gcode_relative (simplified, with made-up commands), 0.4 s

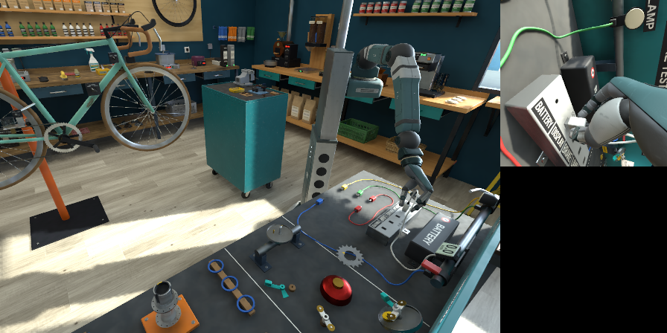R 74 -743 65, -47 -40 -79, 67 -74 -2, 9, tips 14 31 125, 16 65 125, 6 45 63. Base. Camera -402 -1492 597, -8 87 -49, 99 11 2

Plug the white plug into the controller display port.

G91 G1 X-0.3 Y0.4 Z15.3 A-0.5 B-1.2 C-1.2 S12.5
M100 (thumb) 0.9 -1.0 0.4
M100 (index) 0.5 -1.7 -0.1
M100 (middle) 0.0 -0.8 7.3
